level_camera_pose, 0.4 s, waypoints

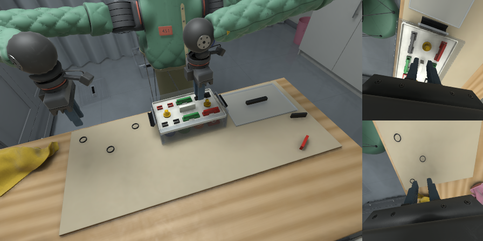R -335 404 392, 0 100 0, 28 0 -96, 24. L 28 458 532, 0 100 0, 34 0 -94, 22. Camera 587, -6 74 67, 100 8 0
R416601348500600500528500404024 L507615383500600500534500406022

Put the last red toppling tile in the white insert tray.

L542618367499600500555500416022
